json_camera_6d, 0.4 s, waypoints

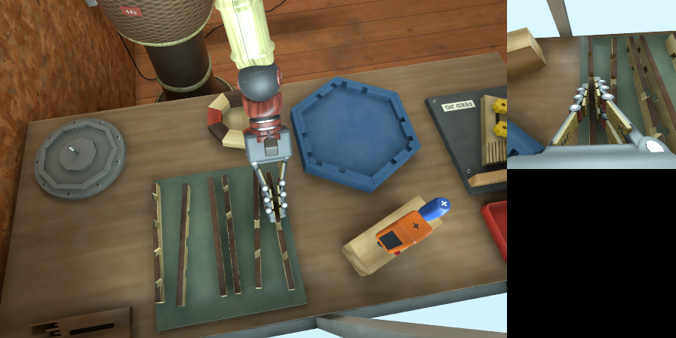R 50 88 679, 14 93 33, -99 16 -4, 11. Camera 702, -2 -41 -91
{"arm": {"position": [0.050, 0.088, 0.679], "rotation": [0.094, 0.322, -0.942, -0.986, 0.161, -0.043], "gripper": 0.011}}

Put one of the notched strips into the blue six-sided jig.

{"arm": {"position": [0.056, 0.062, 0.642], "rotation": [0.084, 0.320, -0.944, -0.988, 0.149, -0.037], "gripper": 0.000}}
